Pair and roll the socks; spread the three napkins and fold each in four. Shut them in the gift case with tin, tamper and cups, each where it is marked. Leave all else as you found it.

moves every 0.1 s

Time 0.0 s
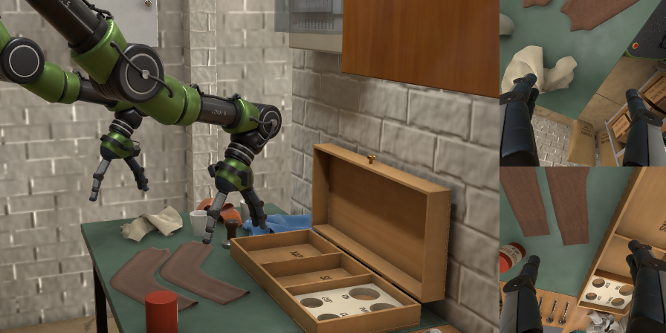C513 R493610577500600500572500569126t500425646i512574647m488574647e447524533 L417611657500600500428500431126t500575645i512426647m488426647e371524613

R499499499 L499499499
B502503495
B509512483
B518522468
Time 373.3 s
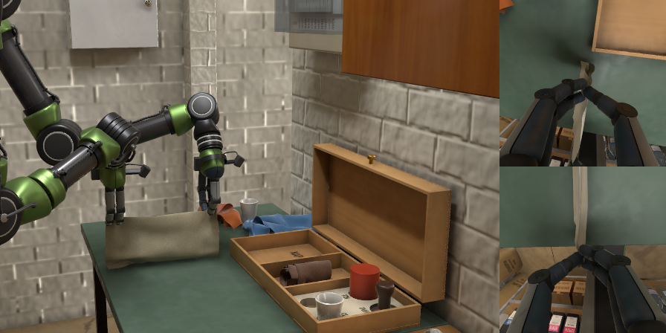C513 R423615608494599513536515408000t500492644i512503646m488502646e386582514 L478615629495599513535514407000t500508644i512498646m488498646e390573628

R506517480510500503500 L507516481509500503500
R506518480510500503500 L506517481508500503500
R506518481509500503500 L506517481508500502500
R506518481509500503500 L506517481508500502500
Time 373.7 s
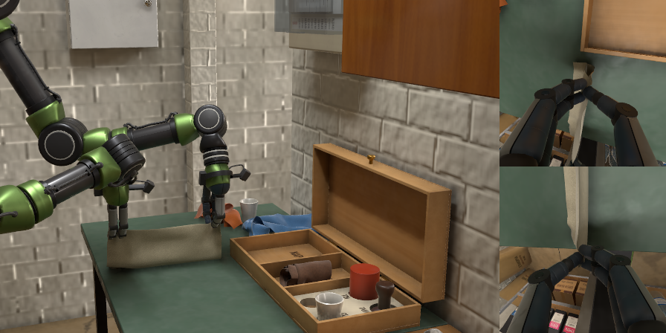C513 R425621602491596525535526410000t500492644i512503646m488502646e379581508 L480621623491597522535524409000t500508644i512498645m488498646e393572624

R506518482509500503500 L506517481508500502500
R506518482509500503500 L506517481508500503500
R506518482508500503500 L506517481508500503500
R506518482508500503500 L506517482508500503500
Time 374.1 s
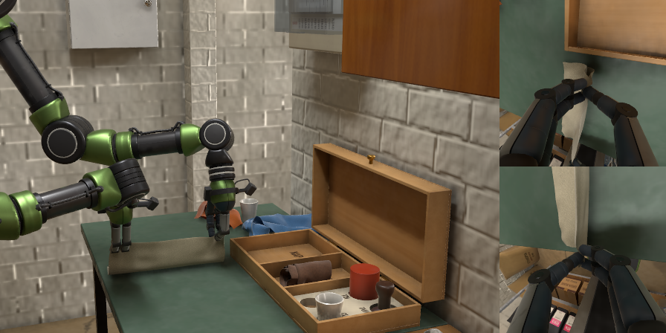C513 R428627596487593535534537413000t500492644i512503646m488502646e374580507 L482627617487594532534534412000t500508644i512498645m488498646e397570620

R506518481508500503500 L506518482508500502500
R506518481509500503500 L506518482508500502500
R506518482508500503500 L506518482507500502500
R506518482508501503500 L506518482507500502500
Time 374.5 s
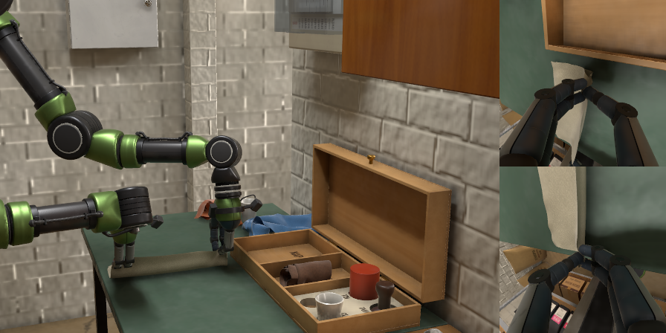C513 R430634590483588544532547418000t500493644i512503646m488502646e370580508 L485634611484590540532543416000t500508644i512498645m488498646e403566615

R507518482508500503500 L506517481507500503500
R506517482507500503500 L506516481507500503500
R506514484506500503500 L506513484506500502500
R504510487504500502500 L504509487504501501500
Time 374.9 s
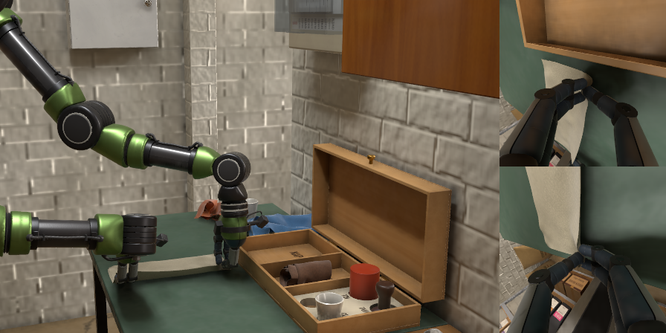C513 R432639584480583552530555422000t500493644i512503646m488502646e370580512 L487639605481586548531551420000t500508644i512498645m488498646e411559610

R502506492503500501500 L502505492
hold
L499500499
hold
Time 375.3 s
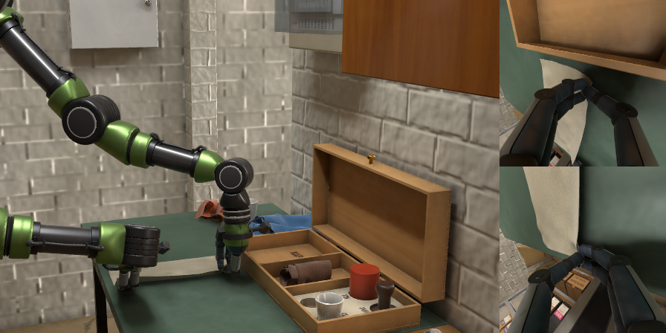C513 R433641582480582554529558424000t500493644i512503646m488502646e371580513 L488641603481585549530553421000t500508644i512498645m488498646e413556608

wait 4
R499500501
hold
hold
hold
R499501500498500499500t500518490i500484492m500485492 L499500500499500499500t500481490i500513493m500514493
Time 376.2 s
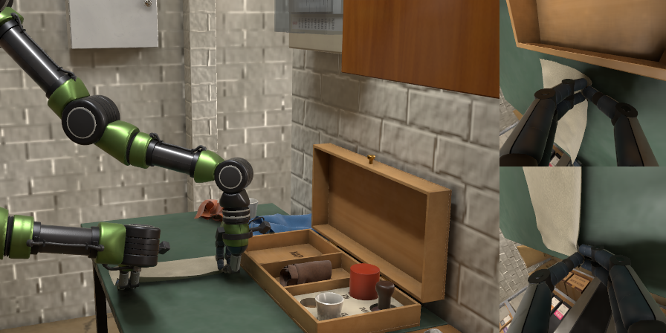C513 R433641582480582554529557424000t500493644i512503646m488502646e371580513 L488641603481585549530553421000t500508644i512498645m488498646e413557608

R499502499495500498500t500506496i500497497m500498497 L499501499496500498500t500493495i500501497m500501497
R500502497491500497500t500492501i500512500m500512500 L499501498492500497500t500508500i500487500m500487500
R500500496488500495500t500487502i500513500m500512500 L500501497489500496500t500513501i500486501m500483501
R500500495484500494500t500485502i500518500m500518500 L501501496486500495500t500515503i500482502m500482502
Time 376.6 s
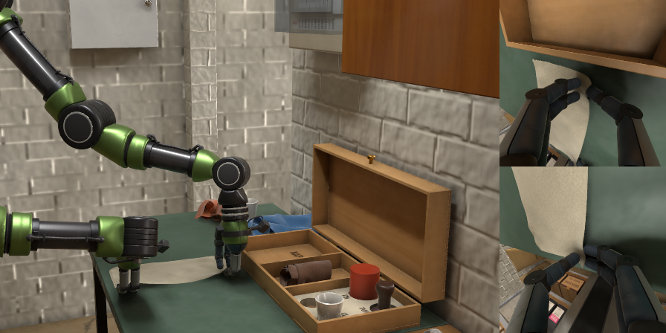C513 R434642581483588545532548418010t500484645i512512646m488511646e370580512 L488642602484590541532544416011t500515644i512487646m488486646e410559610

R501500494482500493500t500491501i500511501m500511501 L502500494483499494500t500509501i500490501m500490501
R502502493480500492500i500509501m500509501 L501502493481500493500t500507502
R503503492479500492500i500508502m500507502 L501502493481500492500t500507502
R503503493479500491500i500508502m500508502 L501502494481500492500t500507502
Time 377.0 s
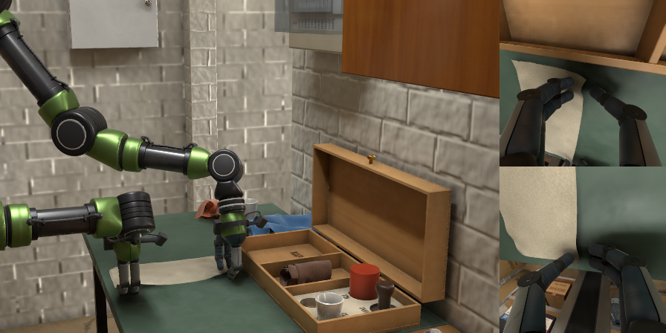C513 R434642578491597523535525410021t500478645i512517645m488516645e370580509 L489642599492597521535523409022t500519645i512480646m488480646e405564614

R502502494478500491500i500508502 L501502494481500493500
R501501496479500492500m500509503 L501502496480500493500t500506502
R500500498480500492500i500506502m500509503 L500501499482500493500m500501500
R500500500486500495500i500505502m500508502 L499500500487500495500
